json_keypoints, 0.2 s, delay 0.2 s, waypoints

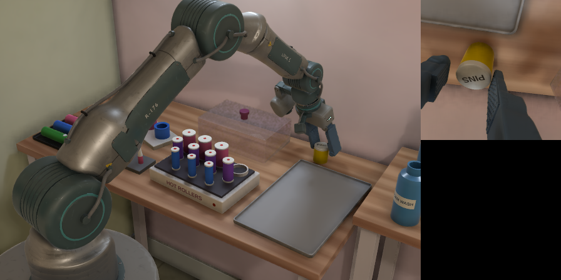R 787 -102 44, 36 -6 -93, 17 99 0, 51. Base. Camera -367 -624 780, 68 53 -51, 60 -80 -2
{"arm": {"points": [743.7, -94.7, 155.5, 780.8, -136.6, 43.6, 792.9, -66.6, 43.9]}, "base": [0.0, 0.0, 0.000]}

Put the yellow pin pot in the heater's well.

{"arm": {"points": [743.1, -94.6, 156.7, 783.6, -116.8, 44.8, 788.9, -86.2, 45.0]}, "base": [0.0, -0.8, 0.000]}
